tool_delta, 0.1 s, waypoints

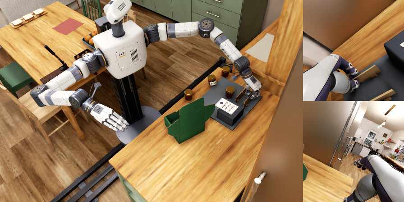R -258 936 712, 54 83 -15, 62 -51 -60, 96, tips 15 -12 123, 21 106 124, 4 106 125, -13 107 122, -28 104 102. L 474 1223 1067, 0 100 0, -71 0 71, 1, tips 15 -38 125, 24 -55 126, 6 -55 126, -10 -40 66, -21 -39 60. Base. Camera 1288, -9 74 66, 99 12 0

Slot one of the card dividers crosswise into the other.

R500500501499500500500t500500500i500500500r500500500l500500500 L500500468500500500499t502485495i498507497m499506497r500500497l501500497 B500500500
